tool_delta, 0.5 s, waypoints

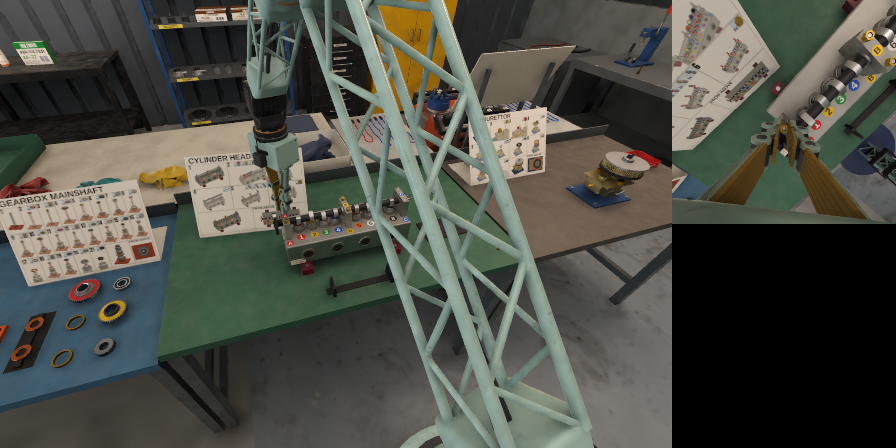R -171 608 740, 0 100 0, 76 0 -65, 12. Base. Head -16 43. Camera 1621, 0 68 73, 100 0 0

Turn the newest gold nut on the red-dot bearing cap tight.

R499499500500500592488 B500500500
